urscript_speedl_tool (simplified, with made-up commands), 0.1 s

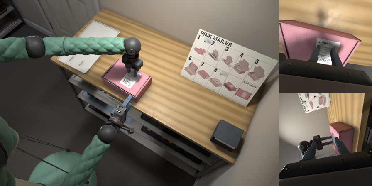R -65 950 478, 46 14 88, -9 99 -12, 60. L -58 995 688, -5 100 -7, 82 0 -57, 35. Base. Camera 1095, -1 87 48, 100 2 0

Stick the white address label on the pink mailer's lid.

right: speedl(in_tool([0.043, -0.014, -0.040, 0.00, 0.00, 0.00]), a=5)
right: rq_move(115)
left: speedl(in_tool([-0.030, -0.002, 0.030, 0.00, 0.00, 0.00]), a=5)
left: rq_move(174)
set_base([0.000, 0.000, 0.00])
